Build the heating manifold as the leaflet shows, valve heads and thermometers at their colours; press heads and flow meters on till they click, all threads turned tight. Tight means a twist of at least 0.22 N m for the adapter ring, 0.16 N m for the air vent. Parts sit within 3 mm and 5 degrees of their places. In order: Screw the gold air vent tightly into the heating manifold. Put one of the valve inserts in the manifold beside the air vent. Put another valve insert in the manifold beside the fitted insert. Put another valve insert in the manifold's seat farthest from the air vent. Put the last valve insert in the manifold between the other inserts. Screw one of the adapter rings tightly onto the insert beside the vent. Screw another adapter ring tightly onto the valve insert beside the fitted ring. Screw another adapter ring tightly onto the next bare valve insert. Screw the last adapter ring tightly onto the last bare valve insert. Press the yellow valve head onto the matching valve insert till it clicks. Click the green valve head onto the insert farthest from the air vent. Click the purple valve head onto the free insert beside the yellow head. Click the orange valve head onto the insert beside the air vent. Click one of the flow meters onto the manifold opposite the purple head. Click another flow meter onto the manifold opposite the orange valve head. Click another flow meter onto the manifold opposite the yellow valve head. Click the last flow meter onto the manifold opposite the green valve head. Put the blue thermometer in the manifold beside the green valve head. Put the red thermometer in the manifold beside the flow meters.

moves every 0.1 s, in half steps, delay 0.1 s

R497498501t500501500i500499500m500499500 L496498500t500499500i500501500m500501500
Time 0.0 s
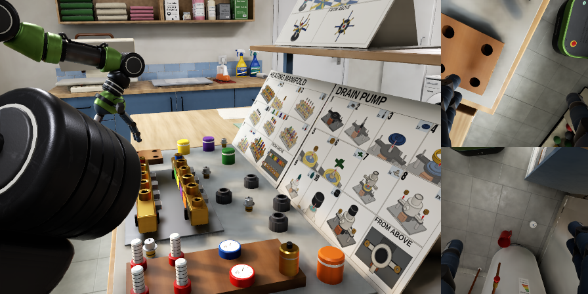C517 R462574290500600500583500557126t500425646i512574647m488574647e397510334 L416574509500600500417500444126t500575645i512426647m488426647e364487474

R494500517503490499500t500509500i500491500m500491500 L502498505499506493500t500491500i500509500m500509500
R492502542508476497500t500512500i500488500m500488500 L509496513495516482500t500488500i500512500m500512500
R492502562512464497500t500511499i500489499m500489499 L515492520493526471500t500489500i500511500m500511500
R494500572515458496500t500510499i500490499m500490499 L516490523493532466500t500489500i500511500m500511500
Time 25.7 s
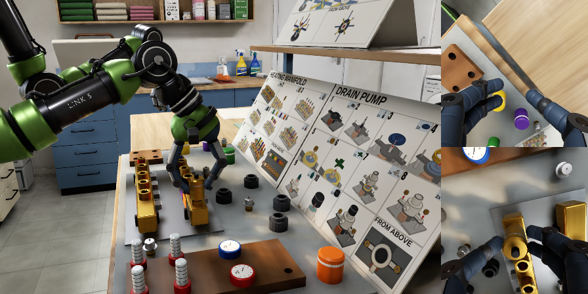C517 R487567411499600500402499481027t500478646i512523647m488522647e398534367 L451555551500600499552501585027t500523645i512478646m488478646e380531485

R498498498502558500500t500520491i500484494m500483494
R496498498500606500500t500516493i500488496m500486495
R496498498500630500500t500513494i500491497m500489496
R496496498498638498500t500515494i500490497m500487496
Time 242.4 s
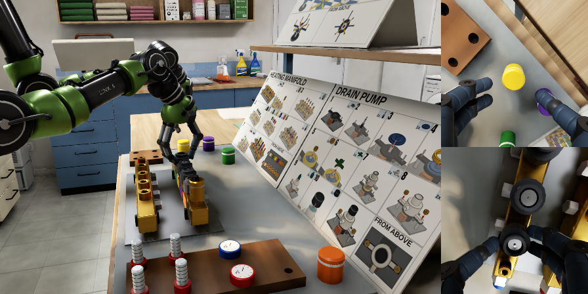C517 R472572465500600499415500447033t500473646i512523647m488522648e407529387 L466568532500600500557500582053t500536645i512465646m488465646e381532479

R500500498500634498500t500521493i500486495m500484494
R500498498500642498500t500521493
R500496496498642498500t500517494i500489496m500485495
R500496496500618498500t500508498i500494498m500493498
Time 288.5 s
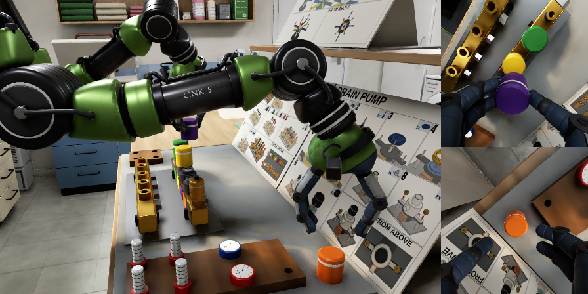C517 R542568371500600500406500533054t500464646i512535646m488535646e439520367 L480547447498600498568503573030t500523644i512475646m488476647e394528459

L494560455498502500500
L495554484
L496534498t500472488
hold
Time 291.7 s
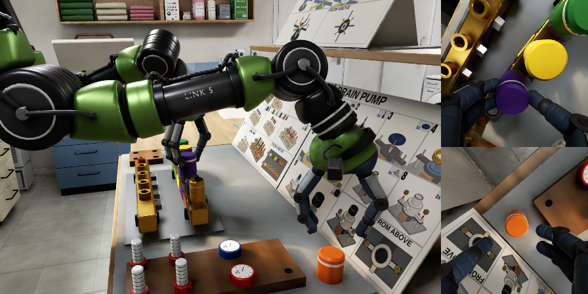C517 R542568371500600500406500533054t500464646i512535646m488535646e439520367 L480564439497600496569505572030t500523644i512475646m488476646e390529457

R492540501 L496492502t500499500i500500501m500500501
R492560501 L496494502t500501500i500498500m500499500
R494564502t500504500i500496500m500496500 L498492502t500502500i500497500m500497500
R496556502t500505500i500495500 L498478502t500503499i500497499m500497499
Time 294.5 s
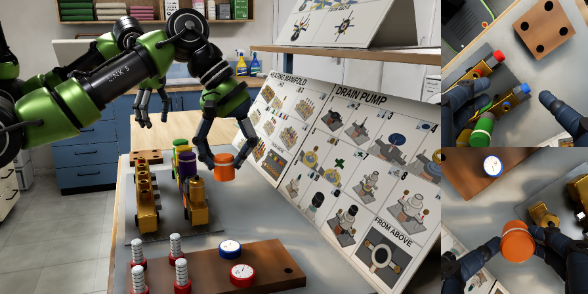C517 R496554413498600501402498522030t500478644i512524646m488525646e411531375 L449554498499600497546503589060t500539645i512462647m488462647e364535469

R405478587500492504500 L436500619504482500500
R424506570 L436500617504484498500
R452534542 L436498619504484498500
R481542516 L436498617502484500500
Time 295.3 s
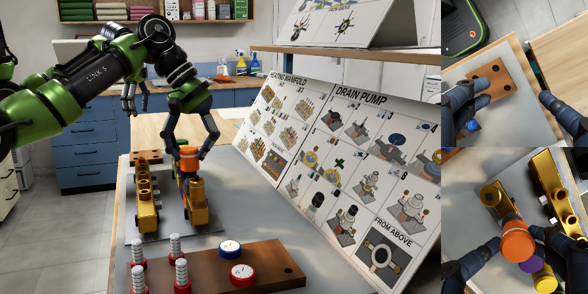C517 R483557426496600500402496519030t500478644i512524646m488525646e406532376 L430554535501600499530501595060t500539645i512462647m488462647e363535470

L481498531
hold
hold
hold
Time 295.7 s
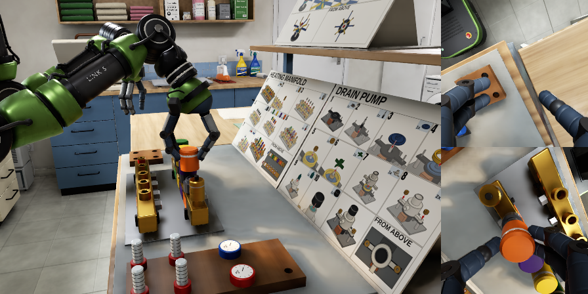C517 R482557426496600500402496519030t500478644i512524646m488525646e406532376 L427554541500600500527500596060t500539645i512462647m488462647e364535471

hold
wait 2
R498498496 L500498494
hold
hold
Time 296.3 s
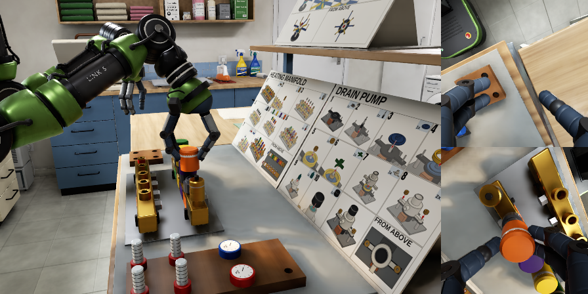C517 R482557426496600500402496519030t500478644i512524646m488525646e406532376 L427554540500600500527500596060t500539645i512462647m488462647e364535471

hold
hold
R502512496502500500500
R506524496502500502500
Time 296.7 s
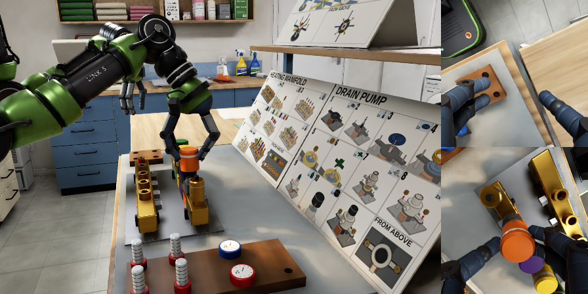C517 R483557425496600501402496519030t500478644i512524646m488525646e406532376 L427554540500600500527500596060t500539645i512462647m488462647e364535471

R506532495
R502532496
R500530498
R498530498
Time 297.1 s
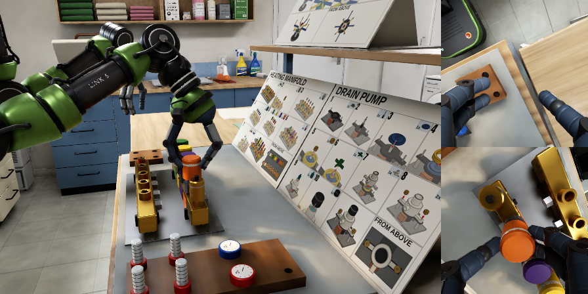C517 R484563425495600501402495519030t500478644i512524646m488525646e405532375 L427554540500600500527500596060t500539645i512462647m488462647e363535471

R498528498
R498530498t500526489i500474490m500474490
R498532498
R498528498t500529487i500476492m500476492
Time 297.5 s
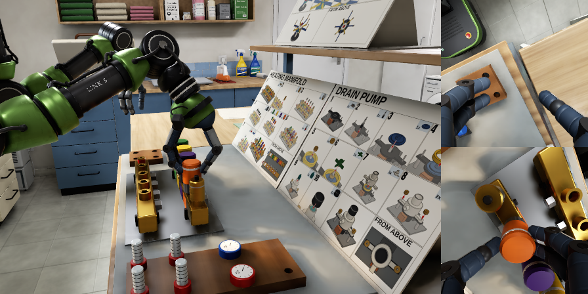C517 R483565425496600502402496519030t500478644i512525646m488525646e405532375 L427554540500600500527500596060t500539645i512462647m488462647e364534471

R498516498
R498506498
R498498498
R498490498
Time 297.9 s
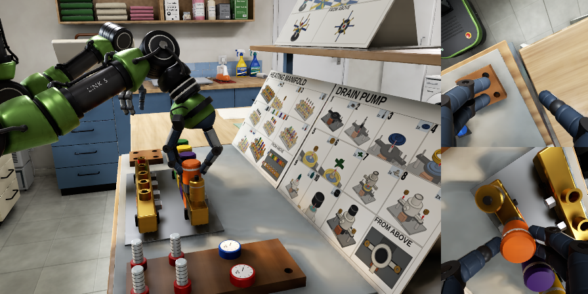C517 R484564425496600502402495519030t500478643i512525646m488525646e405532375 L427554540500600500527500596060t500539645i512462647m488462647e364535471

R498490498
hold
hold
hold
Rt500515495i500487497m500487497
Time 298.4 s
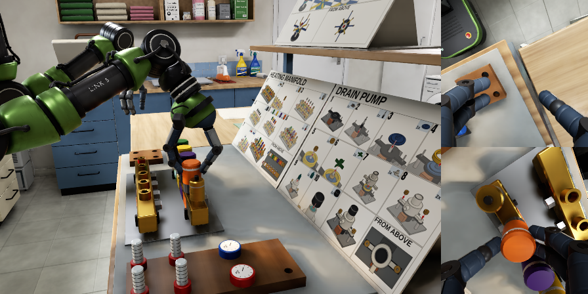C517 R484564425495600501402495519030t500478644i512525646m488526646e405532375 L427554540500600500527500596060t500539645i512462647m488462647e364535471

R498496498t500501500i500500501m500500501
Rt500499500i500501500m500501500
R498496498t500498499i500502499m500502499
R498474498t500497499i500503499m500503499
R498446496t500503500i500495499m500495499
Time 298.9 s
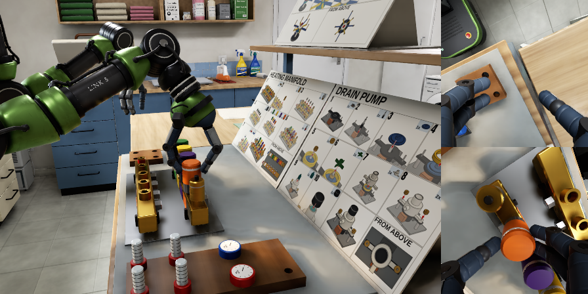C517 R484564425496600501402495519035t500476644i512527647m488528647e405532375 L427554540500600500527500596060t500539645i512462647m488462647e364534471

R500420478500502500500t500515496i500485496m500485496
R500414454500506500500t500526490i500477493m500476493
R498444420500510498500t500497502i500500501m500500501
R499484390500514498500i500507503m500507503
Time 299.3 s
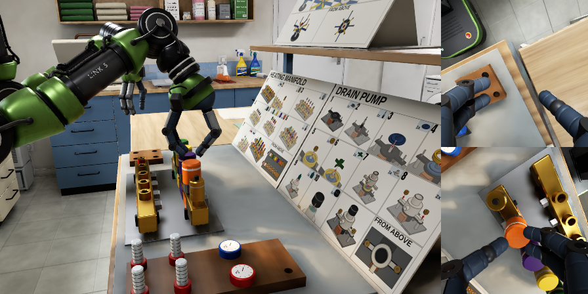C517 R484553422496600501402496520009t500489640i512515643m488515643e407532376 L427554540500600500527500596060t500539645i512462647m488462647e364535471

R498518371498514498500i500510504
R501532364498514498500
R501536364498514498500m500501501
R501536366498514498500
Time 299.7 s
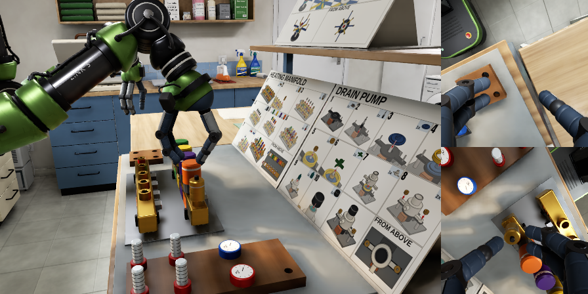C517 R484552403497600502404497527027t500477645i512522646m488522646e401534368 L427554540500600500527500596060t500539645i512462647m488462647e364535471

R501536366498514498500
R501536366498516496500
R501536366496516496500
R500534372496514498500
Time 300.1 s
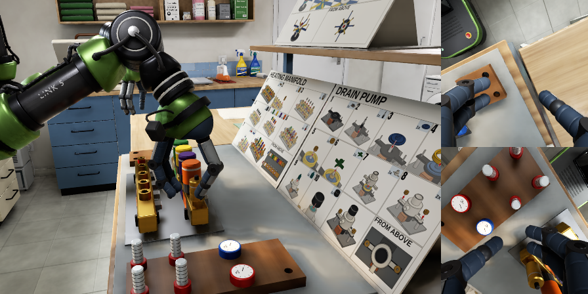C517 R485559380498600502406498535028t500477645i512522646m488522647e392535363 L427554540500600500527500596060t500539645i512462647m488462647e364535471

R499528392496512498500
R499522418498508498500
R498514450
R500506476
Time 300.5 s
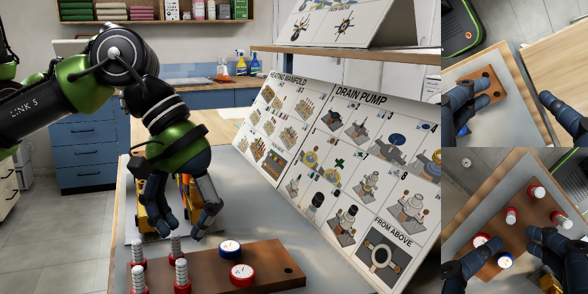C517 R485564361500600501409499542028t500477645i512522646m488522647e387535361 L427554540500600500527500596060t500539645i512462647m488462647e364535471

hold
hold
hold
R498522502500502500500
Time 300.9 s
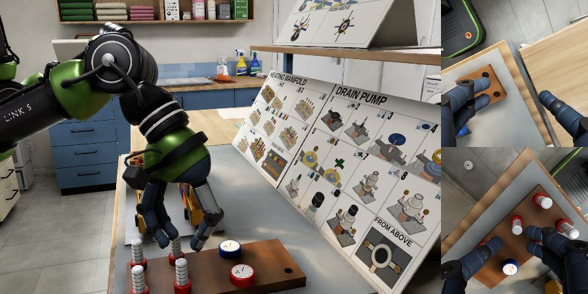C517 R485565358500600500410500543028t500477645i512522646m488522647e387535362 L427554540500600500527500596060t500539645i512462647m488462647e364535471

R498544502
R496566502
R496572500t500504500i500496500m500495500
R498566500
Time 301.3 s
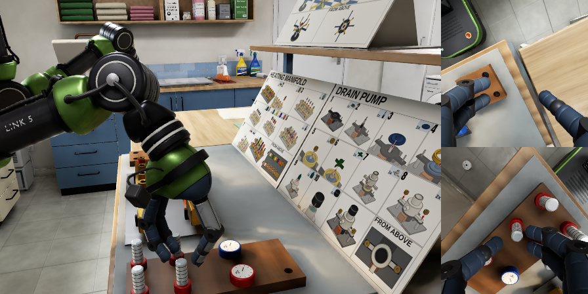C517 R485574358500600500410500543027t500478645i512521646m488521647e385535361 L427554540500600500527500596060t500539645i512462647m488462647e364535471

R498550500t500504500i500496500m500495500
R498530500t500504500i500495500m500494500
Rt500504500m500495500
Rt500504500i500495500m500494500
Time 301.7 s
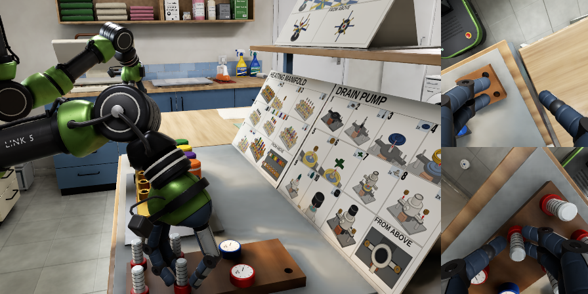C517 R485581358500600500410500543017t500482645i512517646m488515647e384534361 L427554540500600500527500596060t500539645i512462647m488462647e364535471

Rt500504500i500495500m500494500
Rt500504500i500495500m500499500
Rt500504498i500497499m500496498
Rt500505497i500497498m500495497
Rt500506498i500495498m500493498
Rt500506498m500493498
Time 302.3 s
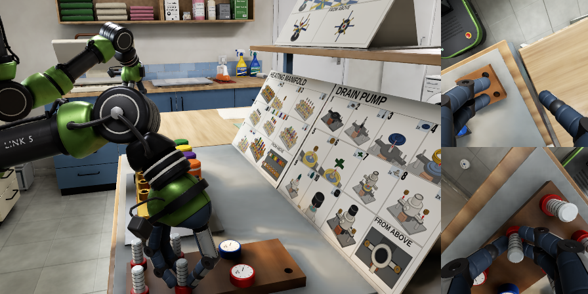C517 R485581359500600500410500543010t500486645i512513646m488512647e383534361 L427554540500600500527500596060t500539645i512462647m488462647e364535471

R500494498t500507498i500494498m500492498
R500472498t500508497i500493497m500492497
R498442500
R495408510500496500500t500509496i500492497m500490496
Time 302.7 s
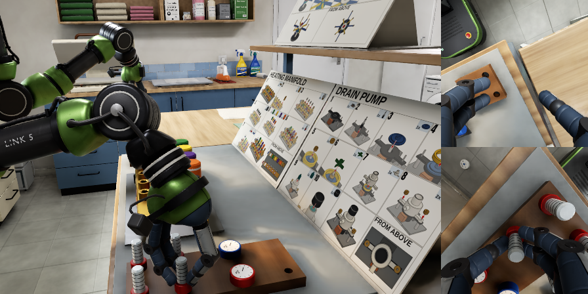C517 R485579359500600501410500543009t500486645i512513647m488512647e384534361 L427554540500600500527500596060t500539645i512462647m488462647e364535471

R488390525500490502500t500510496i500491497
R475408560500484504500m500489496
R462440595502480504500t500511496i500490496
R452472619502478506500
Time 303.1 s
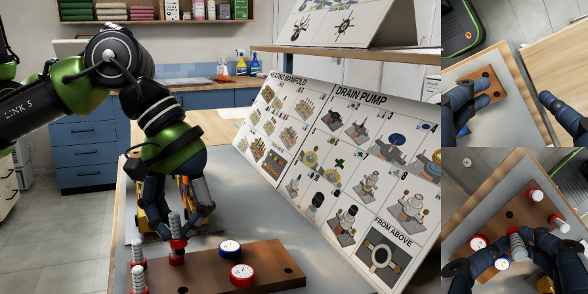C517 R482562367499600500407499537007t500488644i512513647m488511647e386535361 L427554540500600500527500596060t500539645i512462647m488462647e364535471

R448490628502478506500t500512495i500488495m500487494
R447498630504478506500
R445500632504478506500t500513495i500487495m500486494
R447500632504476506500t500514494i500486494
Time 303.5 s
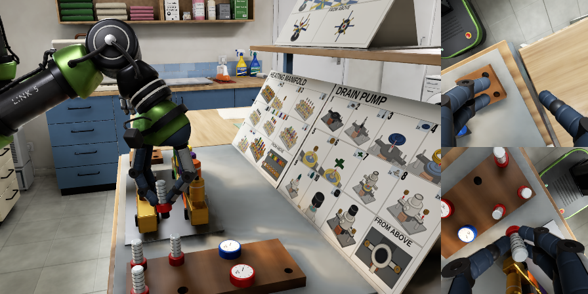C517 R474561386496600500403496526007t500488644i512513647m488511647e385535360 L427554540500600500527500596060t500539645i512462647m488462647e364535471

R447500632504476506500t500515493m500485493
R447500632504476506500
R447500632504478506500t500515492i500485493m500484492
R447500630502478506500
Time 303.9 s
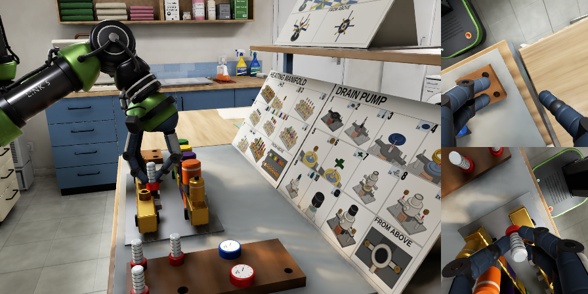C517 R466561408493600500401493512006t500489644i512513647m488511647e387535361 L427554540500600500527500596060t500539645i512462647m488462647e364535471

R450500626502478506500t500517492i500483493m500483492
R455500607502480506500
R465500583502486504500t500518491i500482492m500482491
R478500548t500519490m500481490
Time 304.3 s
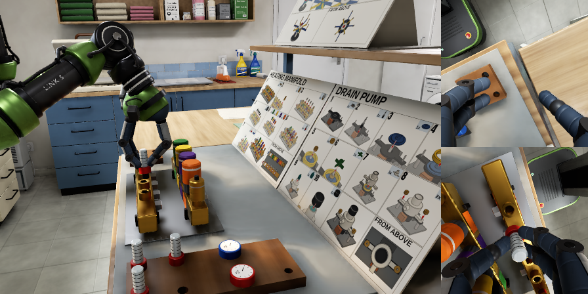C517 R458561428490599499401490500006t500489644i512513647m488511647e393534367 L427554540500600500527500596060t500539645i512462647m488462647e364535471

R490500523502496502500t500520490i500481491
hold
Rt500521488i500480490m500479489
hold
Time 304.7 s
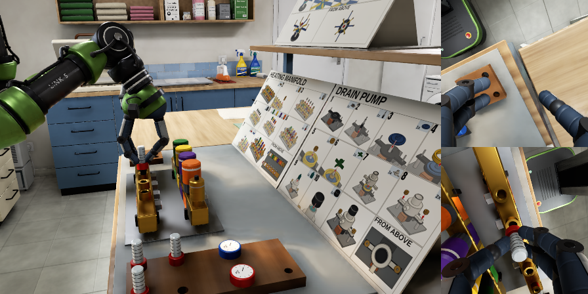C517 R456561433489599499401489498006t500489644i512513647m488511647e395534369 L427554540500600500527500596060t500539645i512462647m488462647e364535471

R498498498
R498506498504500500500
R496518496508500501500
R496528496510500501500
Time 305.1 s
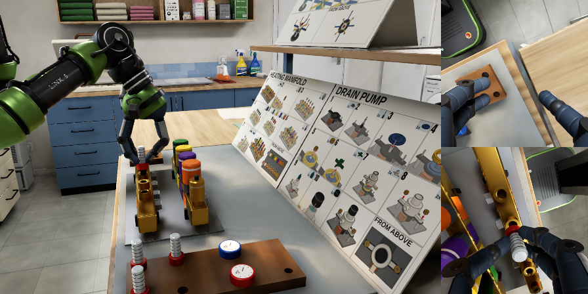C517 R456561433488599500401488497006t500489643i512513647m488511647e395534369 L427554540500600500527500596060t500539645i512462647m488462647e364535471

R496532496
R498530498
R498530498
R498530498
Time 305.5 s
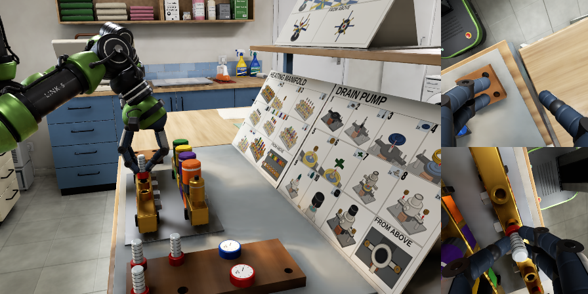C517 R456566433488599504401488497006t500489643i512513647m488510647e393534366 L427554540500600500527500596060t500539645i512462647m488462647e364535471

R498530498
R498526498
hold
R498518498
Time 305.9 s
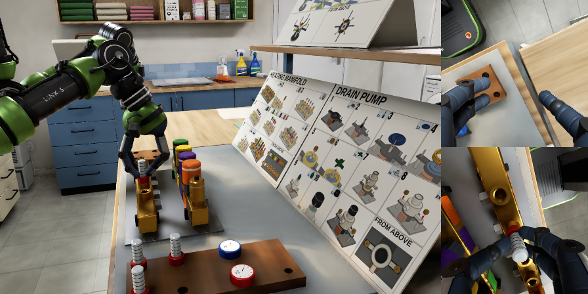C517 R456569433489599505401489497006t500490643i512514647m488511647e392534366 L427554540500600500527500596060t500539645i512462647m488462647e364534471

R498508498
R498500498
R498494498
R498490498
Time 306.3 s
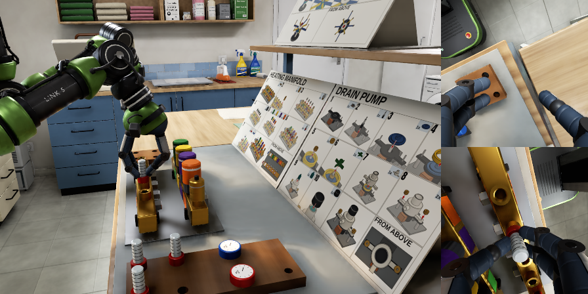C517 R456569433488599504401488497006t500490643i512514647m488511647e392534366 L427554540500600500527500596060t500539645i512462647m488462647e364535471

hold
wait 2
Ri500478490
R496494498t500514494i500484493m500485493
Rt500501500i500496497m500498497
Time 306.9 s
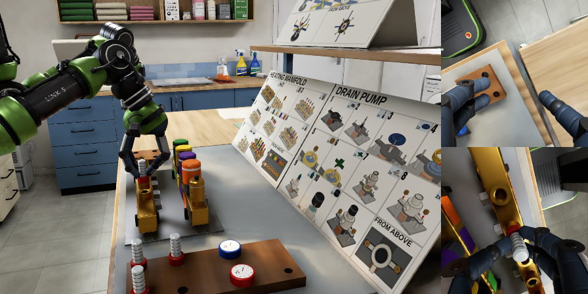C517 R456569433488599504401488497006t500490643i512514647m488511647e392535366 L427554540500600500527500596060t500539645i512462647m488462647e364535471

R496492498t500491502i500504499m500507499
R498472498t500490502i500506499m500509499
R498448496t500491502i500507501m500510501
R501418490500504500500t500496501i500504501m500504501
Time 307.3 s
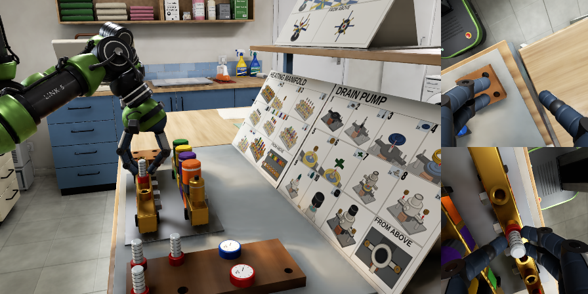C517 R456566433488599504401488497019t500481645i512518646m488517646e392534366 L427554540500600500527500596060t500539645i512462647m488462647e364534471

R502402476498508500500t500497500i500504500m500504500
R509418443498514498500t500498500m500502500
R513450409498516496500i500502500
R518484381496520496500
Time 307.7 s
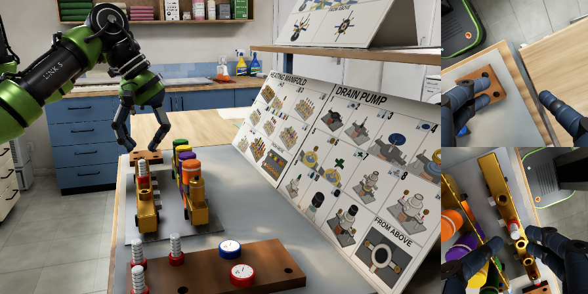C517 R457552428489599505401489502027t500477645i512522646m488521646e395534369 L427554540500600500527500596060t500539645i512462647m488462647e364534471

R520504371496520496500
R521514369496522496500
R522518371496522494500
R522518371496522494500
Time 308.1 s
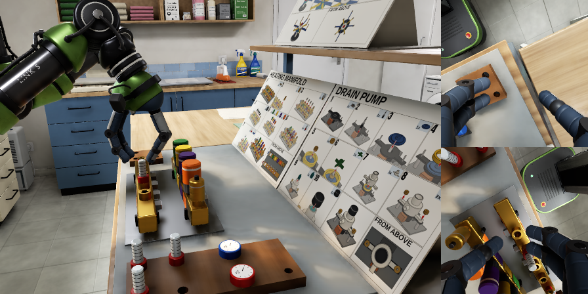C517 R461552406492600505401492514028t500477645i512522647m488522646e388535361 L427554540500600500527500596060t500539645i512462647m488462647e364535471

R522518371496520494500
R520520371495520494500
R520520371495520494500
R520518371495522494500
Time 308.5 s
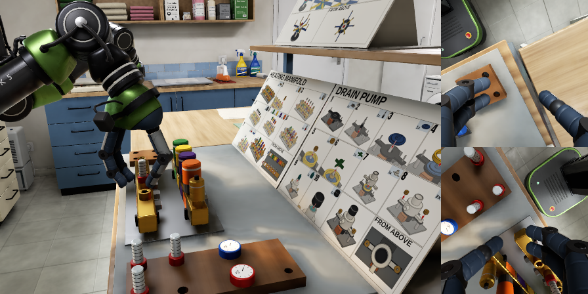C517 R465555385496600504404495526028t500477645i512522647m488522646e378534357 L427554540500600500527500596060t500539645i512462647m488462647e364535471

R523518369495522494500
R522520371494522496500
R522524379494520496500
R515534413496514496500
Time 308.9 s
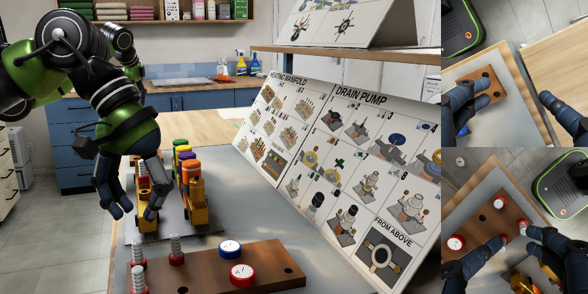C517 R469559361499600502408498540028t500477645i512522647m488522646e373533360 L427554540500600500527500596060t500539645i512462647m488462647e364535471

R508542448496508498500
R502534480
R498518494498502498500
hold
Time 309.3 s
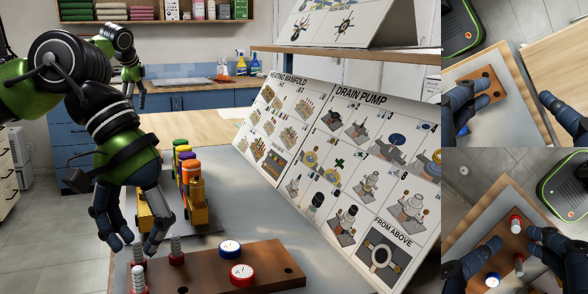C517 R470564354500600501410499543028t500477645i512522647m488522646e372533362 L427554540500600500527500596060t500539645i512462647m488462647e364535471

hold
hold
R500524498
R500548500
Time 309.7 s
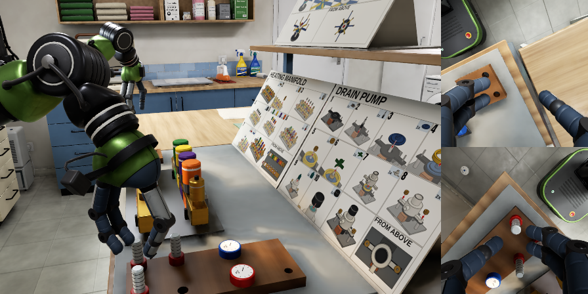C517 R470565355501600500410500543028t500477645i512522647m488522646e371533362 L427554540500600500527500596060t500539645i512462647m488462647e364535471

R500568500
R500572500t500504500i500496500m500496500
R500564500t500505500i500495500m500495500
R498550498t500505500i500495500
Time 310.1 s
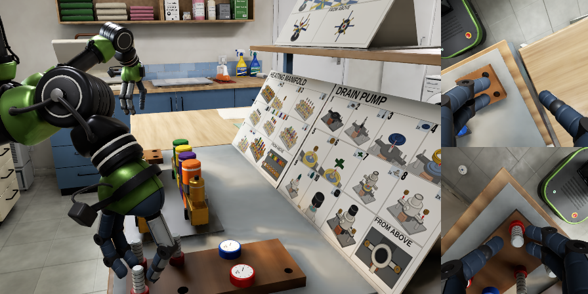C517 R471576355500600500410500543024t500479645i512521647m488520647e370533362 L427554540500600500527500596060t500539645i512462647m488462647e364535471

R498530500t500505500i500495500m500495500
Rt500505500i500495500m500495500
R498504500500500500500t500505500i500495500m500495500
Rt500505500i500495500m500501500
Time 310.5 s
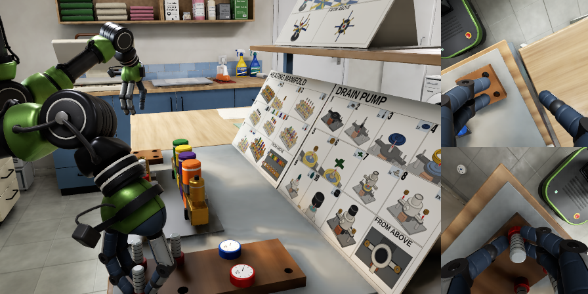C517 R471581355500600500410500543012t500485646i512515647m488514647e369532361 L427554540500600500527500596060t500539645i512462647m488462647e364535471

Rt500501500i500495500m500501500
Rt500505497i500496498m500495498
Rt500506497i500495497
Rt500507497i500494497m500494498
R498486498t500507498i500493498m500493498
R498458498t500508497
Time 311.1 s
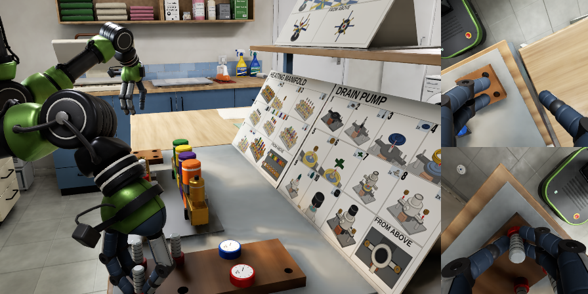C517 R471581355500600500410500543010t500487645i512514647m488514646e369533361 L427554540500600500527500596060t500539645i512462647m488462647e364535471

R498424502500498500500t500508497i500492498m500492498
R497394510500496500500t500509497i500491497m500491497
R493392536500490502500t500509496i500491496
R486412571502486504500t500510496i500490496m500490496
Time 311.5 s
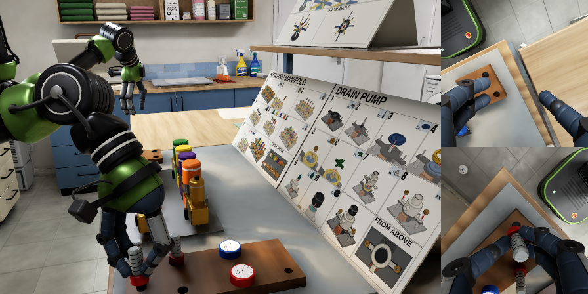C517 R471571355500600500409500543008t500489645i512514647m488513647e370533361 L427554540500600500527500596060t500539645i512462647m488462647e364535471

R480446605502480506500i500489496
R476476626503480508500t500511495i500489495m500489495
R475494634503478508500t500512495i500488495m500488495
R475502638503480508500i500487495
